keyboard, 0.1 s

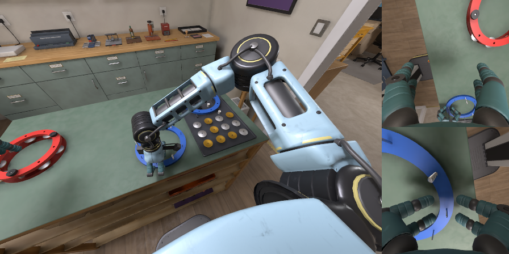R -125 484 225, -1 100 0, 8 0 -100, 32, tips 19 -24 109, 19 24 109, -19 25 110, -19 -24 109. L -476 299 114, 0 100 0, -24 0 97, 112, tips 19 66 131, 19 -66 131, -19 -66 131, -19 66 131. Base. Head -26 49. Camera 497, 0 76 65, 100 0 0

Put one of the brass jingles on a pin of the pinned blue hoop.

R> d3 r13 w1 q1 z3 ring 0 1 0
